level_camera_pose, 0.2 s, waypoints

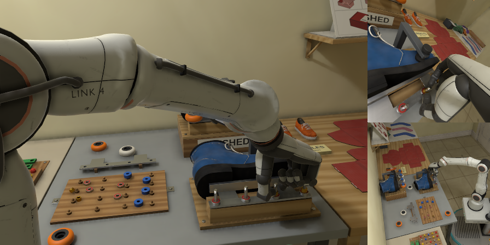R 202 442 607, 1 100 0, 81 -1 59, 10, tips 25 44 155, 25 89 157, 9 62 103, -14 57 92, -31 55 82. Base. Camera 516, -2 38 93, 100 5 0
R551611402501600500581499559010t500500500i500500500m500500500r500500500l500500500 B500500500

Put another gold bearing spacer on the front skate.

R551609402500600500581500559009m500500501r499500501l500500502 B500501500
